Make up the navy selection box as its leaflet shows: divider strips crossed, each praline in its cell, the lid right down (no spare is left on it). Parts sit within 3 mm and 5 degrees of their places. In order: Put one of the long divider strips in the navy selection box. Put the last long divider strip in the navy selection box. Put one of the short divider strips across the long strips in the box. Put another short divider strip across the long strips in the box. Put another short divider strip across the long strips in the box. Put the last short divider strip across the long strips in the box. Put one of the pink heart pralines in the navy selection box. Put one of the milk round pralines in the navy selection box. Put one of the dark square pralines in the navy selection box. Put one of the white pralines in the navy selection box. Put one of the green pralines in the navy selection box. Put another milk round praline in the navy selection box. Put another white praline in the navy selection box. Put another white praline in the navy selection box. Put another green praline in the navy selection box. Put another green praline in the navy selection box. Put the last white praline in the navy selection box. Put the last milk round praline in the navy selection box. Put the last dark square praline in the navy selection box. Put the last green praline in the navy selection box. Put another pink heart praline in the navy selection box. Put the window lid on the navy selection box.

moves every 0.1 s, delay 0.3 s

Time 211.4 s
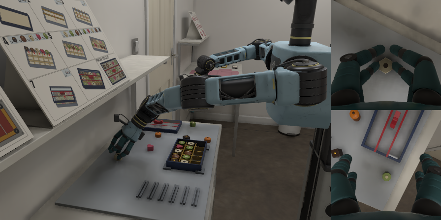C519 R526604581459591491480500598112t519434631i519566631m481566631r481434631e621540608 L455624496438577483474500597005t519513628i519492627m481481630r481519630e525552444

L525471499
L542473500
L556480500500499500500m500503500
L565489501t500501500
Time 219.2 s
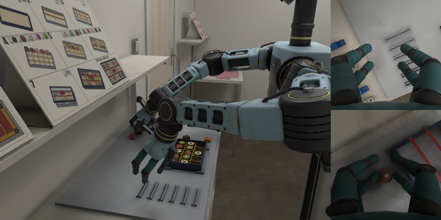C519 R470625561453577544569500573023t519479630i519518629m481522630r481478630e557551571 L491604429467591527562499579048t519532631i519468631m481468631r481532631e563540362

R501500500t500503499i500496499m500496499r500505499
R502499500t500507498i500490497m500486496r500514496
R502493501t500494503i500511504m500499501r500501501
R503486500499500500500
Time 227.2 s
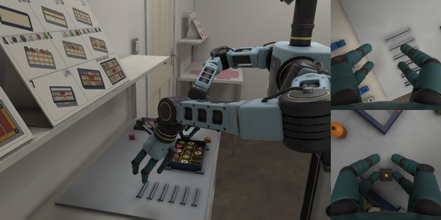C519 R524623544482591538590500543018t519483631i519517631m481519632r481481631e568548587 L490604429467591526562499579048t519532631i519468631m481468631r481532631e563540362

R517485477500521500500e484499481
R518492475500523500500r500505499
R519497474501524499500
R519499474500524499500m500495499r500506499e483500476
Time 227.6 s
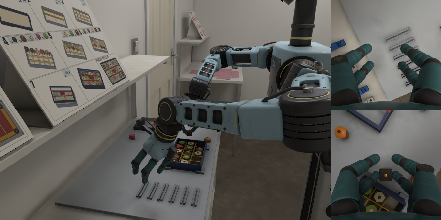C519 R527616540487591540595501531019t519483631i519518631m481519632r481481632e566546586 L491604429467591526562499579048t519532631i519468631m481468631r481532631e563540362

R519500474500524500500m500494498e483493475
R518500475500522500500e485487478
R517500477500520500500r500506498e488494480
R513502483500516499500m500494498r500507498
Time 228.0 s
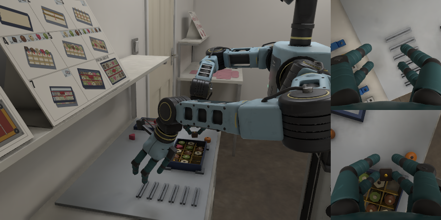C519 R534614531499591542600500503019t519483631i519518631m481519632r481481632e561547578 L490604429467591526562499579048t519532631i519468631m481468631r481532631e563540362

R509504488500511500500
R505504494m500493498
R503503498499502500500m500493497
R502501500r500508497
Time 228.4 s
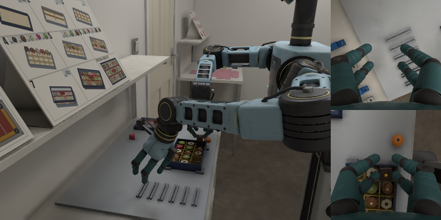C519 R539615523508590542598500480019t519483631i519518631m481518632r481481632e556545571 L491604428467591526562499579048t519532631i519468631m481468631r481532631e563540362

Rm500493497
R501499501500500500500
Rm500492498r500508497
R501500501
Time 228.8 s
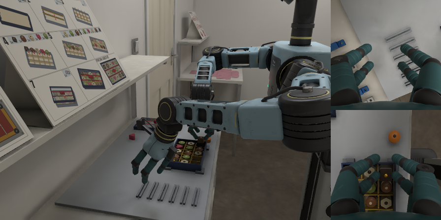C519 R540616522510591541597500477019t519483631i519518631m481518631r481481632e556546570 L491604429467591526562499579048t519532631i519468631m481468631r481532631e563540362

R501503500502499500500r500508497
R501506500503499500500m500491497r500508497
R501507500504499499500e495500489
R501507500504499499500m500490497e495499489
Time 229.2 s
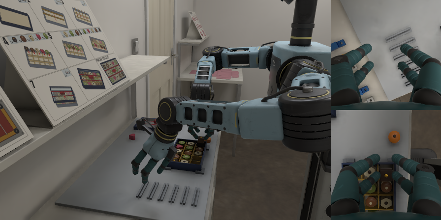C519 R539616522510591541597500477019t519483631i519518631m481519631r481482631e556546570 L491604429467591527562499579048t519532631i519468631m481468631r481532631e563540362

Rr500509497e496498491
R501502500m500490497
hold
hold
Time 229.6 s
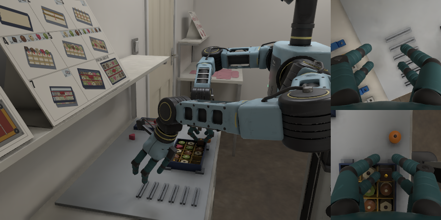C519 R539618522510588546598500478019t519483631i519518631m481519631r481482631e554546567 L490604429467591526562499579048t519532631i519468631m481468631r481532631e563540362

R501500500500501500500m500489497
R501500499r500510498
hold
R501500499500501501500
Rm500489497r500511497
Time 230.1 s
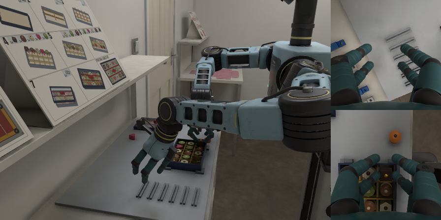C519 R539619522511588546598500478019t519483631i519518631m481518631r481482631e554546566 L491604429467591526562499579048t519532631i519468631m481468631r481532631e563540362

Rr500511496
Rm500489496
Rt500495500i500505500m500494497r500506497
R501498501t500485500i500515500m500505498r500495498
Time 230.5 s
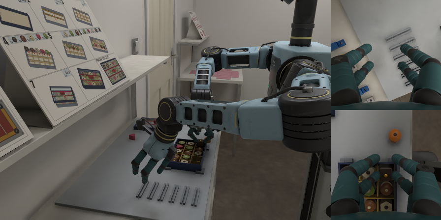C519 R539619521511588546597500477019t519483631i519518631m481518632r481482632e554546566 L491604429467591527562499579048t519532631i519468631m481468631r481532631e563540362

R502497501i500514500m500508498r500492498
R502493501m500510498r500490498e499492499
R501490503m500510500r500491500e500487502
R500489512499498500500m500508501r500493501e502480508
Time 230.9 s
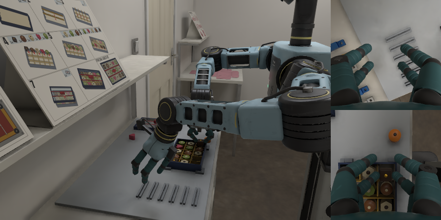C519 R539619521510588546597501477035t519474632i519525631m481520630r481480631e554546566 L490604429467591527562499579048t519532631i519468631m481468631r481532631e563540362

R500490525499496499500
R499494542499494499500
R499496556499492500500m500501501
R498498565499490500500
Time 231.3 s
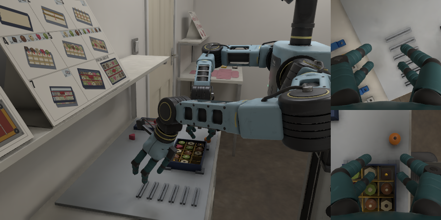C519 R539616523510588546598500478048t519468631i519532631m481530630r481470630e554542566 L490604428467591527562499579048t519532631i519468631m481468631r481532631e563540362

R499499569499489500500
R498499570499489500500
R498499571499489500500
R498500571499489500500
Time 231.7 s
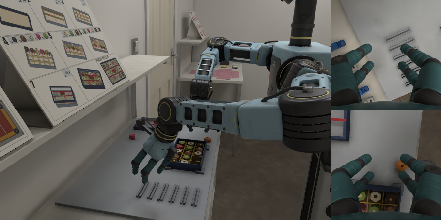C519 R538614542506589545599500488048t519468631i519532631m481532631r481469631e562537580 L490604429467591527562499579048t519532631i519468631m481468631r481532631e563540362

R498501571499489500500
R499503567499489500500
R498505561499490500500
R499509546500493501500
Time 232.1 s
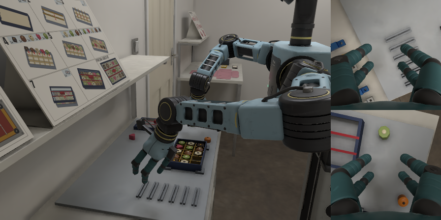C519 R537614566500590543600499501048t519468631i519532631m481532631r481469631e578535596 L491604429467591527562499579048t519532631i519468631m481468631r481532631e563540362

R499512530500495501500
R500510515
R500505506
R501501502501500500500
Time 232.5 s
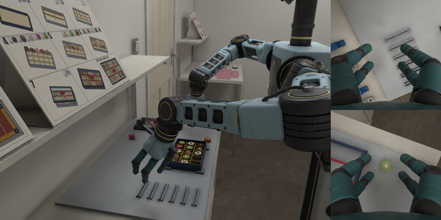C519 R536617585496591541599499512048t519468631i519532631m481532631r481469631e594536604 L491604429467591527562499579048t519532631i519468631m481468631r481532631e563540362

hold
hold
R501506500t500506500i500495500m500495500r500505500
R501512499
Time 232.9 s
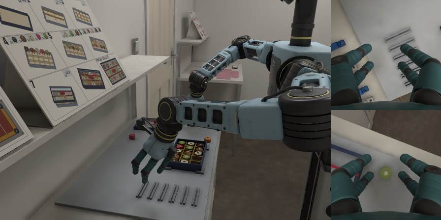C519 R536619588495591542599500513048t519468631i519532631m481532631r481469631e596537605 L491604429467591526562499579048t519532631i519468631m481468631r481532631e563540362

R501516499i500495500m500495500
R501514499t500504500i500495500m500495500r500505500
R501510500500500501500t500506498i500492498m500491498r500508498
Rt500502500i500497500m500497500r500502500
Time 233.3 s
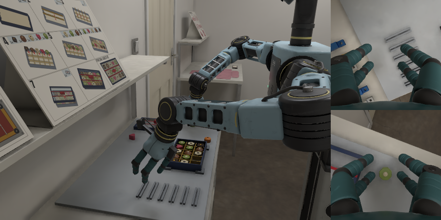C519 R536621588495591542599499513040t519473632i519529631m481529631r481472631e595538605 L491604429467591526562499579048t519532631i519468631m481468631r481532631e563540362

R501501500
hold
hold
hold
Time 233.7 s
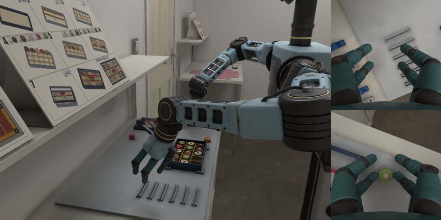C519 R536625587494591542599500513030t519477631i519523631m481523631r481477630e594539604 L491604429467591526562499579048t519532631i519468631m481468631r481532631e563540362

hold
Rt500506500i500495500m500495500r500504501
R500500500
Ri500495500r500505500e499504501
R500499500t500503499i500496499m500496499r500504499
R501494500t500500499i500499500m500498500
R501486499
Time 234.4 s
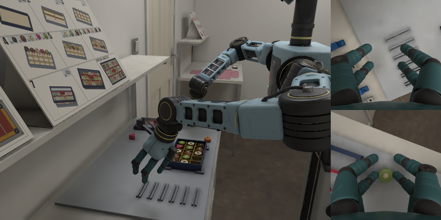C519 R536625587494591542599500513024t519481632i519521631m481521631r481478632e594539604 L491604429467591526562499579048t519532631i519468631m481468631r481532631e563540362

R500477490500498500500t500499500m500497499r500504499
R499472479500496500500
R497474462500492500500m500496499
R496480448500489500500m500496499r500504499
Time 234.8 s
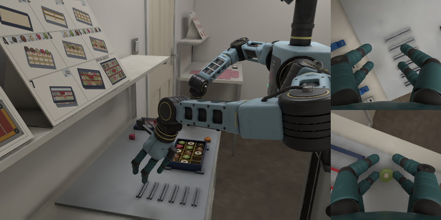C519 R536622587494591542599500513021t519481631i519519631m481521632r481479631e595540605 L491604429467591526562499579048t519532631i519468631m481468631r481532631e563540362

R496488439500486500500r500505499
R496494436500485499500m500495499
R496498435500485500500
R496499435499486500500r500505499
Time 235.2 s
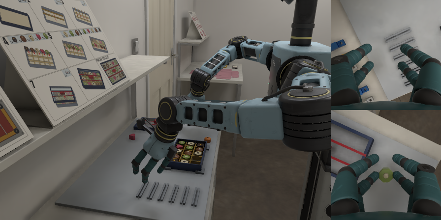C519 R534614574490590541597500523022t519481631i519519631m481520631r481480631e591537603 L491604429467591526562499579048t519532631i519468631m481468631r481532631e563540362

R496500435499486500500m500494498r500506499e456500466
R496500435499485500500e458499463
R496500436499485500500
R496500436499485500500m500494498r500507499
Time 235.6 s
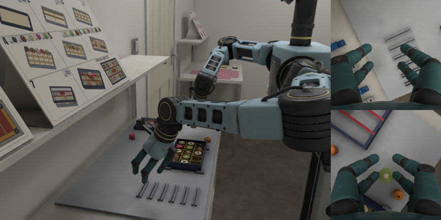C519 R532613552483590539592500539022t519481631i519519631m481520632r481480631e577537595 L490604429467591526562499579048t519532631i519468631m481468631r481532631e563540362

R496500435499485500500
R495500435499485500500m500493498
R496500435499485500500r500507498
R496500436499486500500r500508497
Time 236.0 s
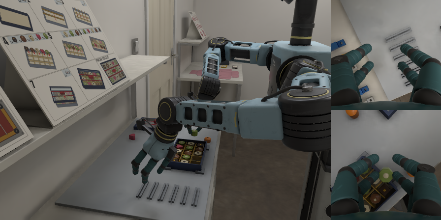C519 R530613529477590536584500555022t519481631i519519631m481520631r481480632e563538581 L491604429467591526562499579048t519532631i519468631m481468631r481532631e563540362

R496500436499486500500m500492498
R496500437499486501500
R496501441499486501500
R497503447499487501500r500508497
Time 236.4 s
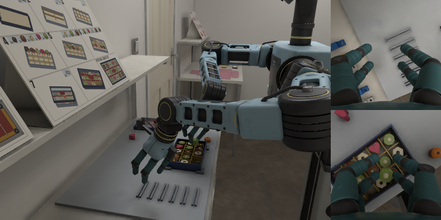C519 R529613507472591532573499568022t519481631i519519631m481520631r481480632e553540564 L490604429467591526562499579048t519532631i519468631m481468631r481532631e563540362

R498506461499490500500m500491498
R499508474499493501500
R499506488r500509497
Rm500490498
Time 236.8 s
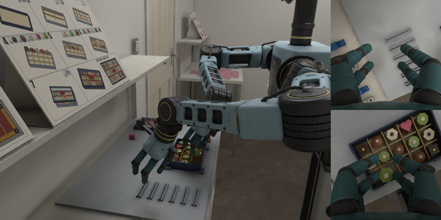C519 R527614486467591527562499579022t519481631i519519631m481520631r481481631e549542547 L490604428467591526562499579048t519532631i519468631m481468631r481532631e563540362

R500501500
Rm500490497
hold
Rr500510497
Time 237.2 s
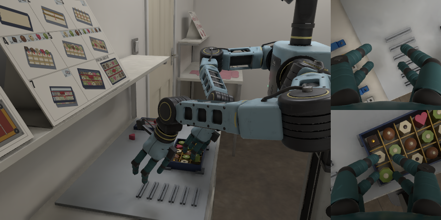C519 R527616482466590525558500581022t519481631i519519631m481520632r481480631e549544541 L490604429467591526562499579048t519532631i519468631m481468631r481532631e563540362

Rm500490496
R502502501500502500500
R502505502500503500500m500489496
R502508502
R502507501r500511497
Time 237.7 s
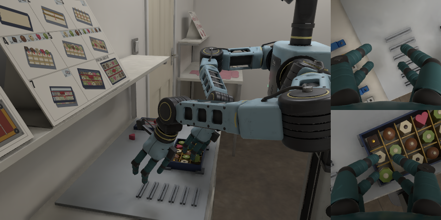C519 R526616482465591525558500581022t519481631i519519631m481520632r481480631e549544541 L491604429467591527562499579048t519532631i519468631m481468631r481532631e563540362

R501505501
hold
R501500501
Rm500488496r500512496
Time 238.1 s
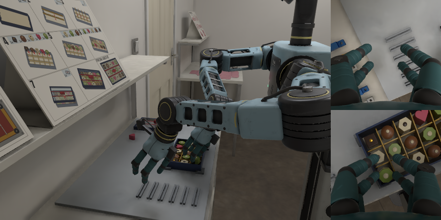C519 R527618482466591526560500580022t519481631i519519631m481519631r481480631e549545541 L490604429467591526562499579048t519532631i519468631m481468631r481532631e563540362

hold
Rt500494500i500506500m500495497r500505497
R501498501t500487500i500513500m500504498r500496498
R501497501m500506498r500494498
R501493501m500508499r500492499
R500490502500501501500m500508500r500492500
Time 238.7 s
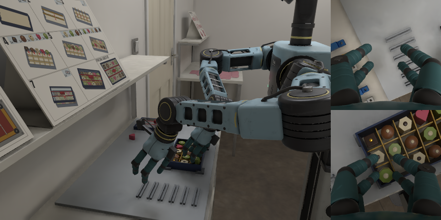C519 R527619482466591526560500580027t519478631i519521631m481520631r481480631e549545541 L491604429467591527562499579048t519532631i519468631m481468631r481532631e563540362

R494488508501501502500m500507501r500493501
R485489517502501503500
R473492529503501504500m500503501r500497501
R463495539504502505500m500502501
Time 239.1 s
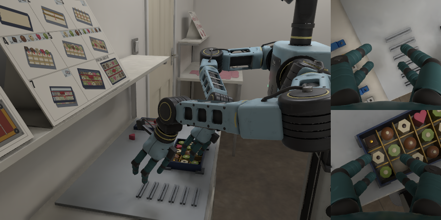C519 R526616482466590526561500580047t519468631i519532631m481528630r481472630e549545541 L491604429467591527562499579048t519532631i519468631m481468631r481532631e563540362

R457497546505503506500
R454498549505503507500
R453498549505503507500
R453498550505503507500
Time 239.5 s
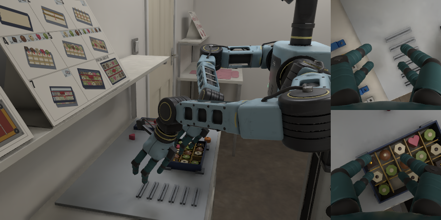C519 R516614492462588530562500578047t519468631i519532631m481532631r481468631e549542546 L491604429467591527562499579048t519532631i519468631m481468631r481532631e563540362

R453498550506503507500
R452499550506502507500
R452499550506502508500
R452499550506502508500
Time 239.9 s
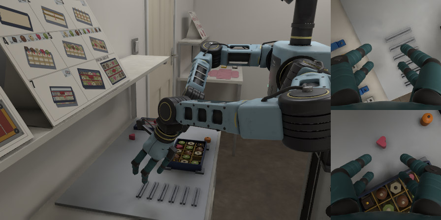C519 R500614509457583536565500576047t519468631i519532631m481532631r481468631e550540554 L491604429467591527562499579048t519532631i519468631m481468631r481532631e563540362

R453499550506502508500
R453500550506503507500
R456502547506502507500
R460505542505502506500
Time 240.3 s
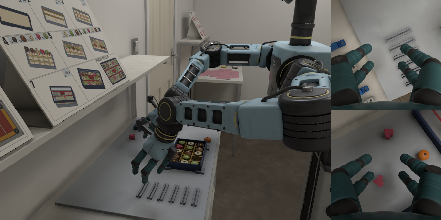C519 R483613526452576543567500574047t519468631i519532631m481532631r481468631e551540558 L490604429467591526562499579048t519532631i519468631m481468631r481532631e563540362

R471509531504501505500
R481513520
R492510510501500503500
hold
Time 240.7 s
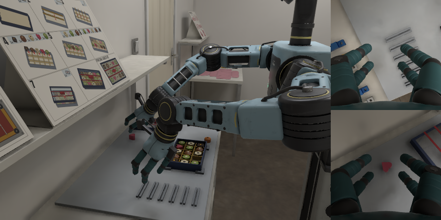C519 R467614542449570550569500572048t519468631i519532631m481532631r481468631e551543558 L490604429467591526562499579048t519532631i519468631m481468631r481532631e563540362

R501501501
hold
hold
hold
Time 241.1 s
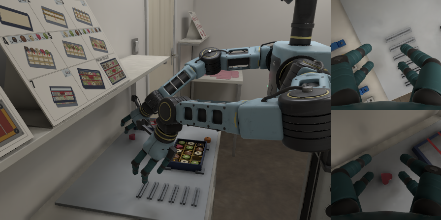C519 R464617545447568551570500572047t519468631i519532631m481532631r481468631e551547556 L490604429467591527562499579048t519532631i519468631m481468631r481532631e563540362

R501494500t500505500i500495500m500495500r500505500
R501490500500498500500
R501490500499494499500i500495500m500495500
R502494501499489498500t500501500i500498500m500498500r500501500
R502498501499484498500t500506499i500490498m500490498r500509498
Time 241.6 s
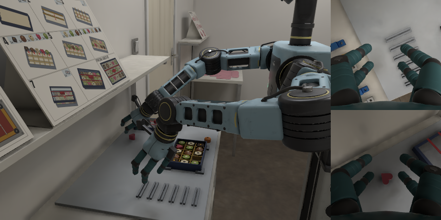C519 R464617545447568551569501572044t519470631i519530631m481530631r481470631e551547556 L490604429467591527562499579048t519532631i519468631m481468631r481532631e563540362

R502499502499481498500t500503500i500497500m500497500r500503500
R502499501498479498500t500507499i500489498m500489498r500510498e508489523
R502499500498478497500t500499501i500502501m500502501r500499501
R502499500498478497500r500498501
